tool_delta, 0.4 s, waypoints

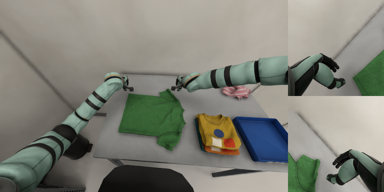R 207 479 471, 1 98 17, 6 -17 98, 29, tips 13 19 104, 18 60 105, 3 60 105. L -117 488 484, 2 98 18, -7 18 -98, 29, tips 12 -19 104, 17 -60 105, 3 -60 105. Base. Camera 593, -1 77 64, 100 1 0

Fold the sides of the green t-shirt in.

R504509505496501497501t500499501i500500500 L489500503500498496501t500500500i500499500m500499501
